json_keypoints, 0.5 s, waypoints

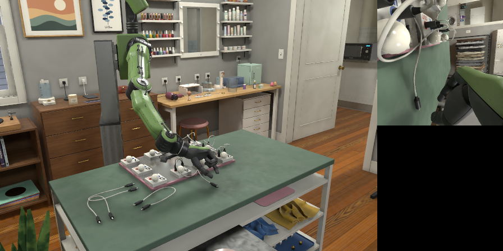R 276 -743 898, 47 -59 -65, 81 58 6, 12, tips 15 27 125, 16 66 125, 7 43 74, -10 40 66. Base. Camera -50 -1749 1415, 22 93 -29, 97 -23 -2
{"arm": {"points": [219.7, -671.3, 976.6, 263.2, -751.9, 897.5, 289.4, -733.3, 899.4], "thumb": [14.7, 27.4, 124.6], "index": [15.5, 65.9, 125.2], "middle": [6.6, 43.3, 74.2], "ring": [-10.1, 40.4, 66.1]}, "base": [0.0, 0.0, 0.000]}

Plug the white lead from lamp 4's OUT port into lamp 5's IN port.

{"arm": {"points": [228.6, -658.0, 921.5, 263.2, -748.3, 848.6, 291.4, -733.1, 850.3], "index": [15.2, 64.8, 125.1], "middle": [6.5, 43.3, 74.4], "ring": [-10.1, 40.4, 66.2]}, "base": [0.1, 0.0, 0.001]}
